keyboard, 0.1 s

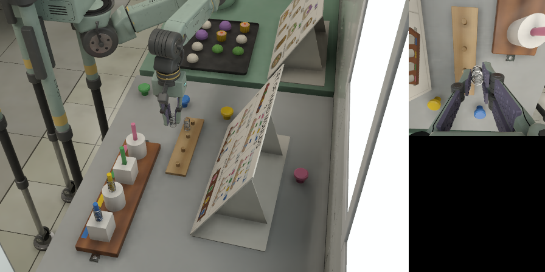R -114 967 1094, 0 100 0, -98 0 17, 18. Base. Camera 1081, -2 69 72, 100 2 0

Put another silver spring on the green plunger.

> a13 r10 s15 x3
